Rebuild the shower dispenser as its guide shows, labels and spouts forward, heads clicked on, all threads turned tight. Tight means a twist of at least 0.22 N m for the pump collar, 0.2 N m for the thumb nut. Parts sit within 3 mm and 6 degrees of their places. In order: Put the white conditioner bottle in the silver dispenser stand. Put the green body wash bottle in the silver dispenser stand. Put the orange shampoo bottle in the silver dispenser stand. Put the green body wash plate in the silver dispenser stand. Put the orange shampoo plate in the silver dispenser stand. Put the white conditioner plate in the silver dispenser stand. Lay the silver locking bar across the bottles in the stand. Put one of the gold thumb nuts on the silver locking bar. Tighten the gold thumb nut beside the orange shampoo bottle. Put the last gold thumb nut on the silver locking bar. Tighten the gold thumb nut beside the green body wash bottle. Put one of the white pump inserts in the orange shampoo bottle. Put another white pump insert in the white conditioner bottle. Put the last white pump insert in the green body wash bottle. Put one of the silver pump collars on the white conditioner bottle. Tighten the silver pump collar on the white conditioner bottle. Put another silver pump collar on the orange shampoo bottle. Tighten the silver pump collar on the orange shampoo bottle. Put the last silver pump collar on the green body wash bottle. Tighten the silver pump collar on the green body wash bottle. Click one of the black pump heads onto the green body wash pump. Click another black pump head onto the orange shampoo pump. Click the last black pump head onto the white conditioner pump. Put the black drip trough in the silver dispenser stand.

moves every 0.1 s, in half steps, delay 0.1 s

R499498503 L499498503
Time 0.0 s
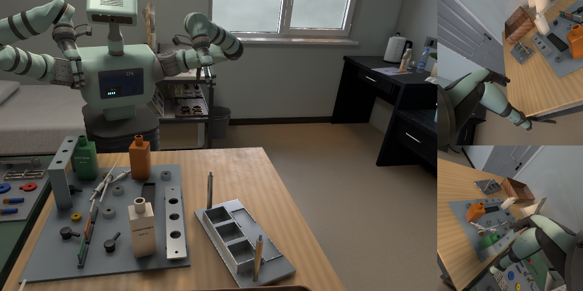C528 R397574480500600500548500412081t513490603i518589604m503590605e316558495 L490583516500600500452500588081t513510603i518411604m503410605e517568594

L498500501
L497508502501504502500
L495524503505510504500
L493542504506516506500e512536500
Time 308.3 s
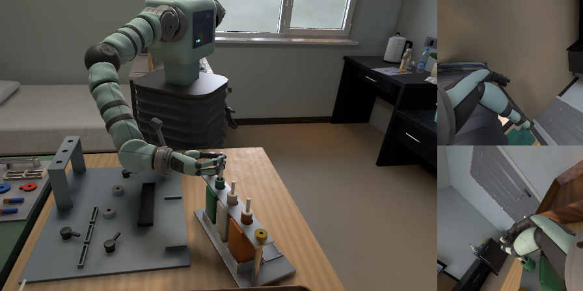C528 R505596406590501543543503410004t513531604i520547605m505548604e426556459 L527665627553510416483404478081t513510603i518411604m503410605e456586685

R501526502
R504524502
R503516501
R501510502
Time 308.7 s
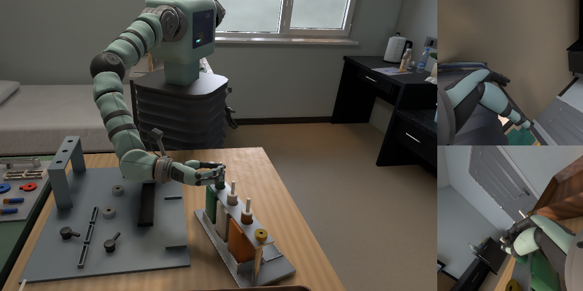C528 R505602406590501543543503410004t513531604i520547605m505548604e428561460 L527665627553510416483404478081t513510603i518411604m503410605e456586685

R501506502
hold
R503500501
hold
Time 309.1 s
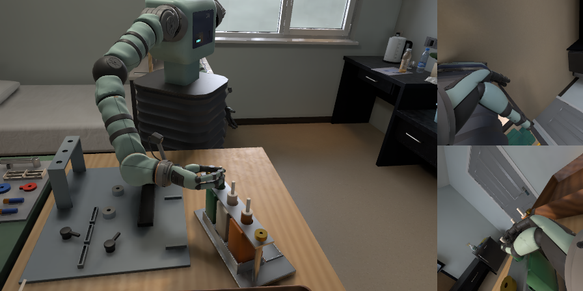C528 R505604406590501543543503410004t513531604i520547605m505548604e429562460 L527665627553510416483404478081t513510603i518411604m503410605e456586685

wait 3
Rt500504499i500498500m500499500
Rt499500500i500499500m500499500
Rt500499500i500501500m500501500
Rt500498500i500502500m500502500
Rt500498500i500503500m500503500
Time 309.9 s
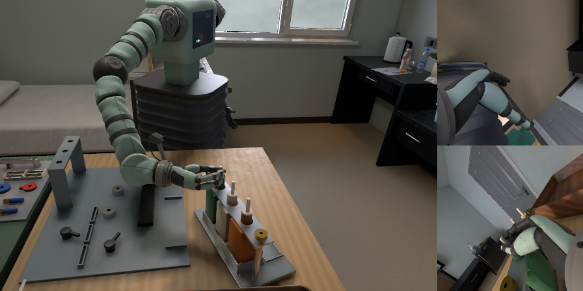C528 R505604406590501543543504410006t513530604i520548605m505549605e429562460 L527665627553510416483404478081t513510603i518411604m503410605e456586685

Rt500497500i500503500m500503500
Rt500491500i500510500m500509500
Rt500485500i500515500m500514500
Rt500484500i500517500m500516500
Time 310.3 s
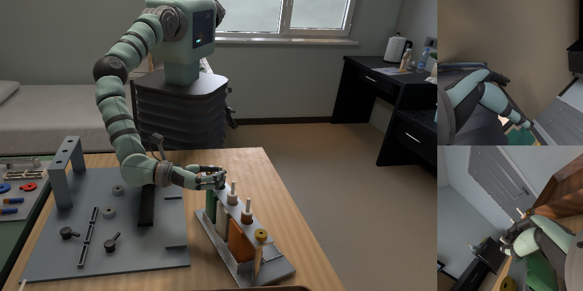C528 R505604406590501543543504410018t513524604i520554605m505555605e429562460 L527665627553510416483404478081t513510603i518411604m503410605e456586685

hold
hold
hold
hold
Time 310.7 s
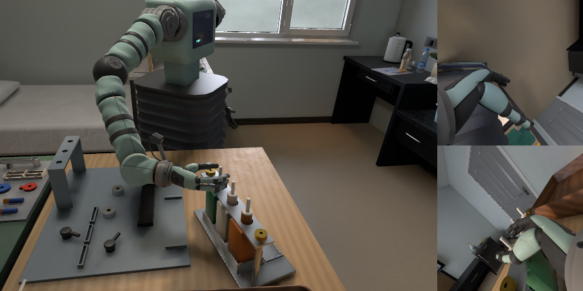C528 R505604406590501543543504410045t513511604i520569605m505568605e429562460 L527665627553510416483404478081t513510603i518411604m503410605e456586685

hold
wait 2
R501490502
R501480502
R501466502
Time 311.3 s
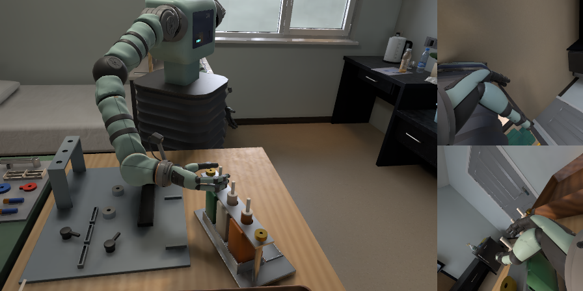C528 R505603406590501543543504410046t513510604i520569605m505569605e428561460 L527665627553510416483404478081t513510603i518411604m503410605e456586685

R501452502
R502436503
R502422503
R503412501
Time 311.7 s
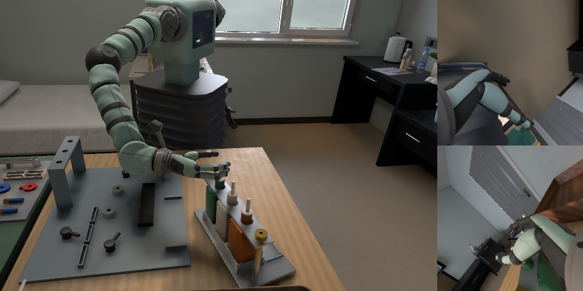C528 R505592406590501543543504410046t513510604i520569605m505569605e424549459 L527665627553510416483404478081t513510603i518411604m503410605e456586685

R503412501
R502420503
R502434503
R503450501
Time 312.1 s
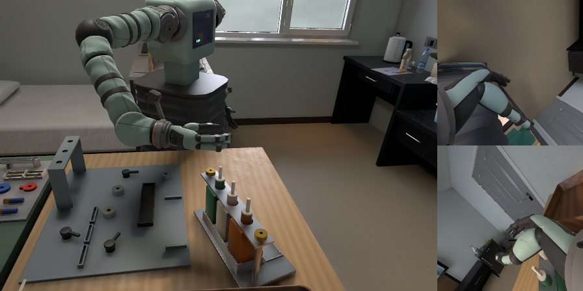C528 R505574406590502543543504410046t513510604i520569605m505569605e422533459 L527665627553510416483404478081t513510603i518411604m503410605e456586685

R503464501
R504478502
hold
R503496501
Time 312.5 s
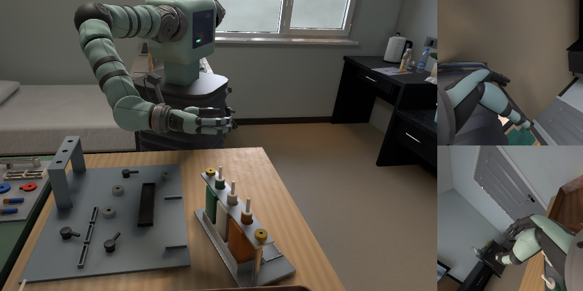C528 R505568406590501543543504410046t513510604i520569605m505569605e423529459 L527665627553510416483404478081t513510603i518411604m503410605e456586685

hold
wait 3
R501498502
R500498500
hold
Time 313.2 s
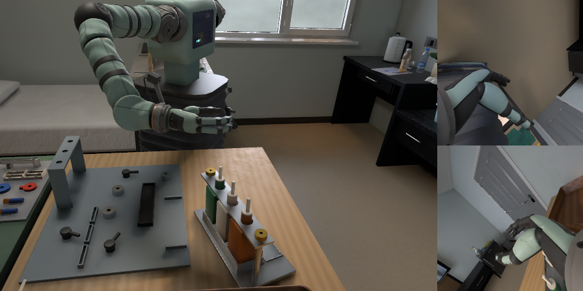C528 R505568406590501543543504410046t513510604i520569605m505569605e423529459 L527665627553510416483404478081t513510603i518411604m503410605e456586685

hold
hold
R502500503498500501500
R502508511490496506500
R499524524473488514500
